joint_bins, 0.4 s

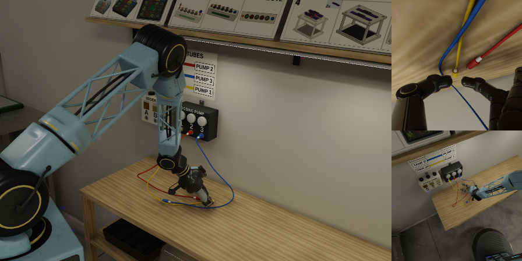R joints -10 55 17 107 -119 35 62, 796 211 849, 61 -13 -78, 36 93 12, 18, tips 0 -21 158, 30 125 157, 0 20 160, -30 123 158. Torso joints 585. Base. Camera -17 -726 1632, 57 73 -37, 80 -60 5

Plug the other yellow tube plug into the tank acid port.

128 132 128 126 125 129 130 31 128 128 128 128 128 128 128 128 128 128 128 128 128 128 128 128
